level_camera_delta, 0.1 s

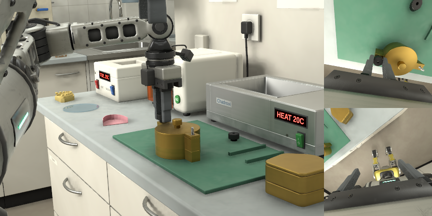R -14 22 625, 0 100 0, 13 0 -99, 110. L -10 280 1119, 0 100 0, 47 0 -88, 24. Base. Camera 1271, -1 23 97, 100 4 0

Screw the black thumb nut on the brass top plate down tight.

R500500500 L500501500500450500515 B500500500
